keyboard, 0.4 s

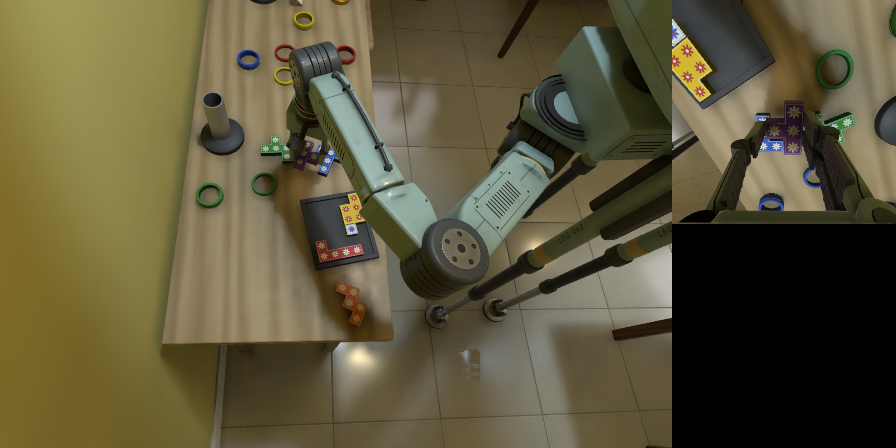R 10 734 484, -1 100 0, -95 -1 31, 46. Base. Camera 809, 9 91 40, 100 -9 0

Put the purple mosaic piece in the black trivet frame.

> d37 f12 s63 e32 x10
